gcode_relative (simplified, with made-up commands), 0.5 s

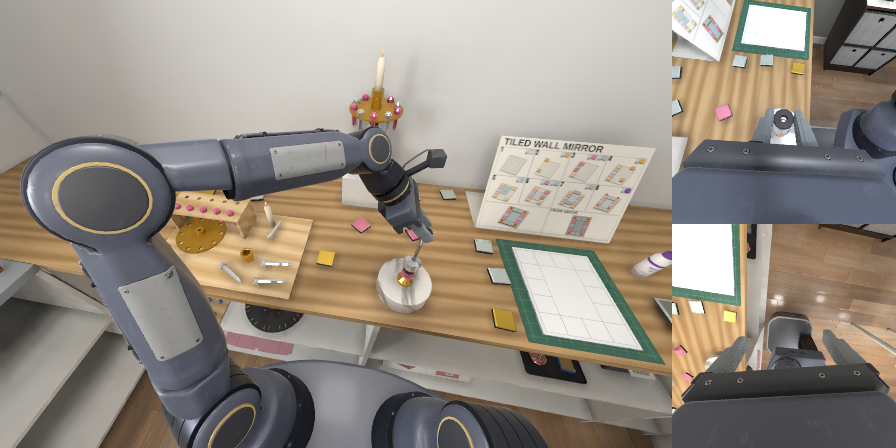R 117 -484 1192, 0 0 -100, -98 -21 0, 110. L 395 -129 1114, 0 -64 -76, -100 0 0, 28. Base. Head 8 49. Camera 48 10 1505, 65 9 -75, 14 -99 0

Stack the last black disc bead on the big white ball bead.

T2 G91 G1 X0.0 Y0.7 Z-12.6 A0.5 B0.1 C0.0 S22.5
